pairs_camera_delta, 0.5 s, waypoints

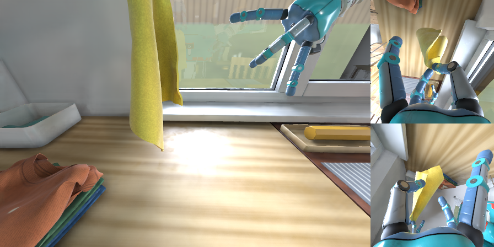R 151 -130 274, -72 59 37, -25 28 -93, 41, tips 0 -27 123, 93 0 111, 0 27 123, -96 0 108. L -57 -232 206, -1 87 50, -81 -30 51, 1, tips 0 9 120, 75 0 122, 0 -6 119, -75 0 121. Base. Head 0 30. Camera 275, 0 -87 -50

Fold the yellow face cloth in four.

R: position x=+9 y=+40 z=+21 rotation rx=+9.3 ry=-11.2 rz=+5.4 grip=-1 thumb thumb_x=+0 thumb_y=+0 thumb_z=+0 index index_x=+2 index_y=+0 index_z=-2 middle middle_x=+0 middle_y=+0 middle_z=+0 ring ring_x=+0 ring_y=+0 ring_z=+0 | L: position x=+0 y=-1 z=+0 rotation rx=+0.4 ry=+0.0 rz=+0.0 grip=-1 thumb thumb_x=+0 thumb_y=-11 thumb_z=-7 index index_x=+0 index_y=+0 index_z=+0 middle middle_x=+0 middle_y=+16 middle_z=-11 ring ring_x=+0 ring_y=+0 ring_z=+0 | base forward=+0 left=+0 turn_left=+0.0 | head pan=+0.0 tilt=-0.1
